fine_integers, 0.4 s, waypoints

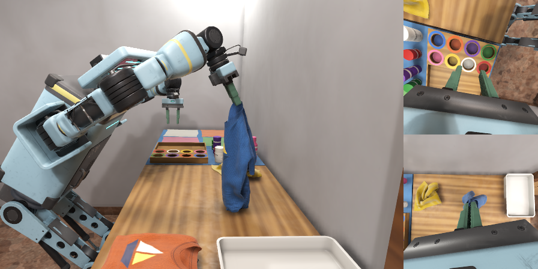R 658 -242 371, 46 1 -89, 23 -97 11, 3. L 405 296 207, 1 -14 -99, -100 -2 0, 40. Base. Camera 529 -1118 455, 2 98 -22, 100 -2 2
65849,-24156,37104,29746,3827,7319,329,40511,29569,20673,21705,-21344,1532,4033,0,0,0

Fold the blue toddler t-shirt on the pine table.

62461,-23153,32732,29865,3846,6742,0,40505,29583,20680,21708,-21346,1529,4032,-2,-17,0
